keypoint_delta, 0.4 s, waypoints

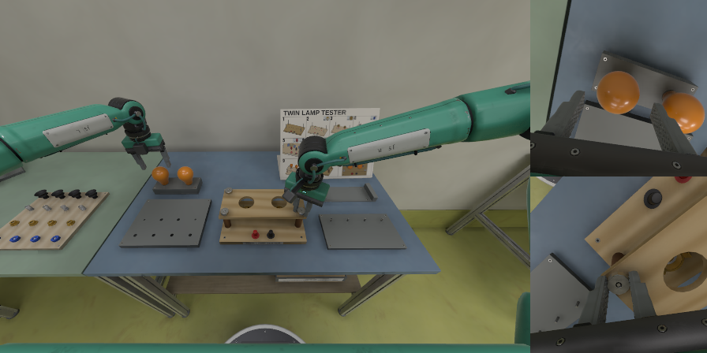R 113 449 337, 0 100 0, -87 0 49, 25. L -417 423 529, 0 100 -1, 99 0 17, 79. Base. Head 0 42. Camera 552, 0 67 74, 100 0 0

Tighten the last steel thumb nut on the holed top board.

R499500499479499469522500531 L500500500 B500500500 E499500
